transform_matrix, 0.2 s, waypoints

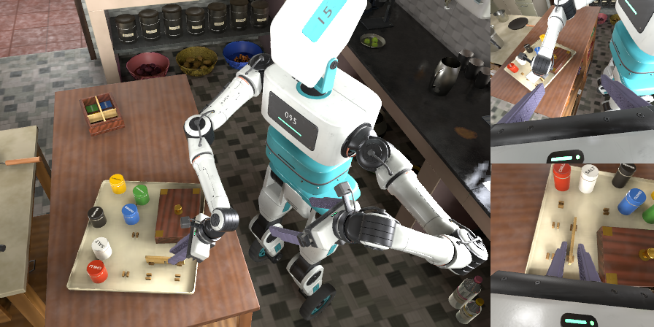R 573 -8 52, 46 -40 -80, -65 -76 0, 24. L 340 235 337, 3 -76 -65, -100 -3 0, 128. Base. Camera 819 601 1164, -44 -52 -74, -79 62 3
right matrix: 0.608 -0.649 0.458 0.573 -0.515 -0.761 -0.395 -0.008 0.605 0.005 -0.796 0.052; gripper: 0.024
left matrix: 0.022 -0.999 0.025 0.340 -0.651 -0.033 -0.758 0.235 0.759 0.000 -0.652 0.337; gripper: 0.128
base: 0.000 0.000 0.000

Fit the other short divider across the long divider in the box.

right matrix: 0.607 -0.648 0.460 0.578 -0.515 -0.762 -0.393 -0.012 0.605 0.001 -0.796 0.036
left matrix: 0.022 -0.999 0.025 0.340 -0.651 -0.033 -0.758 0.234 0.759 0.000 -0.651 0.337
